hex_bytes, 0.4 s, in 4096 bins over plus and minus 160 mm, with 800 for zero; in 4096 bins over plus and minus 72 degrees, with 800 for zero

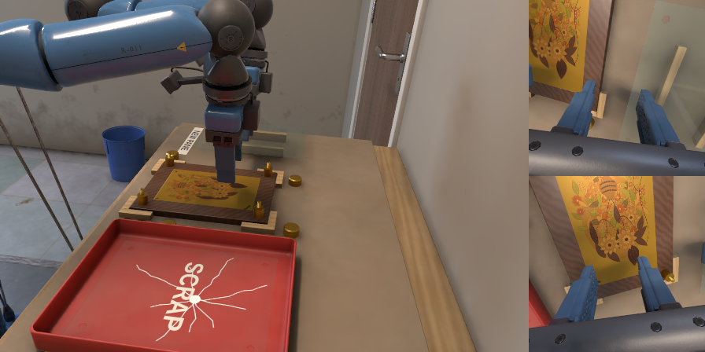R -40 310 611, 2 98 20, 11 -20 97, 49. L -23 310 751, -3 98 -21, 11 21 97, 50. Base. Camera 401, 3 47 88, 100 -5 0

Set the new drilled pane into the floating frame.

7CFC8F9058008008007B97C2CA970C80080080078C800800800
